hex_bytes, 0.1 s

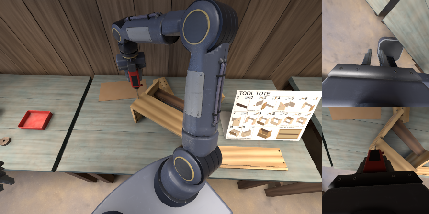R -119 503 500, 0 100 -1, 98 0 18, 42. L -509 551 68, 0 100 -1, 79 1 61, 22. Base. Head -38 56. Camera 832, 0 83 56, 100 0 0

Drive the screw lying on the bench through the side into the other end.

80780475A800800800B60804804800800800800CDA800800800800800
